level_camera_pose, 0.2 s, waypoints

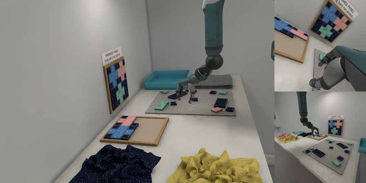R 193 415 1093, -16 99 0, -77 -12 63, 27, tips 15 17 125, 15 76 126, 6 43 74. Base. Camera 518, -3 30 95, 99 10 0
R548604523484599500423488563027t500500500i500500500m500500500 B500500500

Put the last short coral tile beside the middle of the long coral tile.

R562609526486599498430491571027
